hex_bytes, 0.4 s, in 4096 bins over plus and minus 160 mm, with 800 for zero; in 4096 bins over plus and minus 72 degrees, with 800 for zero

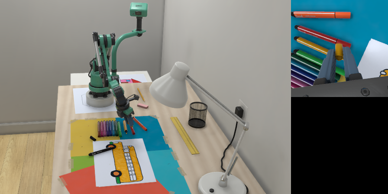R -41 812 1413, 27 93 25, 67 1 -74, 12. Camera 870, 2 44 90, 100 -4 0

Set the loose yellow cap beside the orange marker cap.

A0FB4E95975E96B91EDD5
